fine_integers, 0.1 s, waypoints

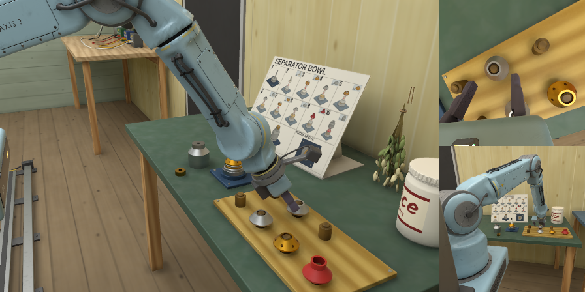R 710 -256 47, 54 -15 -83, -26 -97 1, 63. Base. Camera 287 -787 449, 40 83 -38, 90 -43 0
70999,-25581,4678,29026,-3753,8923,6348,0,0,0

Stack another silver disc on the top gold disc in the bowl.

71722,-26010,4368,29032,-3685,8926,6349,4,61,1
